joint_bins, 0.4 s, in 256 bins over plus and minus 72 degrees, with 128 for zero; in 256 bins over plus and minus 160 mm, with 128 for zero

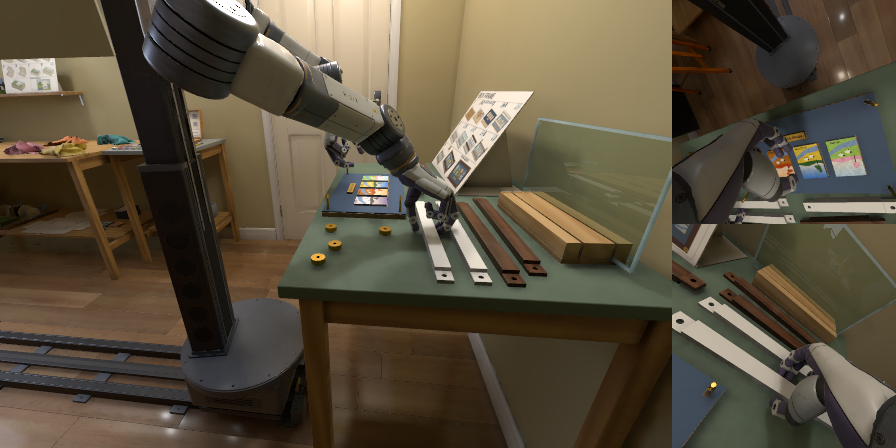R joints 30 56 -64 98 18 -51 72, 519 -323 816, 0 0 -100, 98 -20 0, 32, tips 15 23 124, 24 70 125, 6 70 125, -10 41 65, -22 39 60. L joints 58 21 -94 114 45 -79 -78, 405 -8 905, 73 -6 -69, 68 21 70, 32, tips 15 -23 124, 24 -70 126, 6 -70 125, -10 -41 66, -21 -39 59. Torso joints 810. Base. Camera 299 -889 1078, 5 92 -40, 100 -6 -3

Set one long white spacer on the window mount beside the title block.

128 128 128 128 128 128 128 84 128 128 128 128 128 128 128 128 128 128 128 128 128 128 128 119 128 144 121 116 127 170 85 128 128 128 128 128 128 128 128 128 128 128 128 128 128 128 128 128 128 128
